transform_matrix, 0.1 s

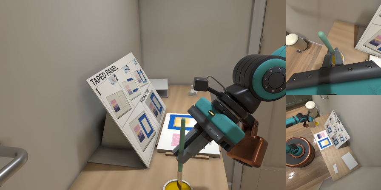R 341 439 131, 35 63 -69, 92 -36 14, 10. Camera 94 714 409, 75 -56 -36, -61 -79 -6
matrix: 0.161 0.923 0.350 0.341 0.687 -0.360 0.632 0.439 0.709 0.138 -0.692 0.131; gripper: 0.010

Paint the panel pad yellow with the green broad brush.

matrix: 0.157 0.922 0.354 0.341 0.671 -0.363 0.647 0.439 0.725 0.136 -0.675 0.126; gripper: 0.000
